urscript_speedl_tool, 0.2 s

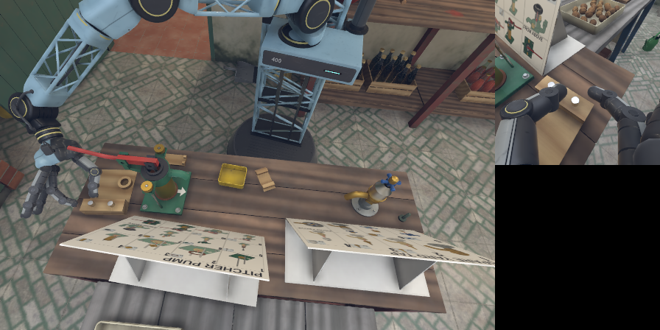R -457 687 292, 43 54 -72, -85 -2 -52, 32, tips 0 -29 176, 30 125 157, 0 27 178, -30 124 157. Base. Camera 780, 4 86 51, 100 -5 0

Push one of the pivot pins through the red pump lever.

speedl(in_tool([-0.005, -0.001, 0.004, 0.00, 0.00, 0.00]), a=5)
rq_move(203)
set_thumb([0.000, 0.005, 0.000])
set_index([0.000, 0.000, 0.000])
set_middle([0.000, -0.005, 0.000])
set_ring([0.000, 0.000, 0.000])
set_base([0.000, 0.000, 0.00])
